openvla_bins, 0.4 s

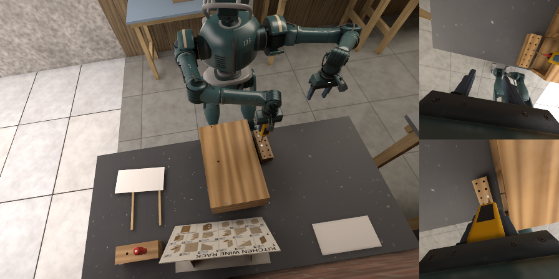R 262 -54 1017, 8 48 87, -99 14 1, 42. L 481 -197 969, 6 49 87, -99 16 -2, 58. Base. Camera 1105, -8 -48 -87

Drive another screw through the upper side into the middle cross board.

131 138 131 128 128 128 75 128 128 128 128 128 128 135 128 128 128
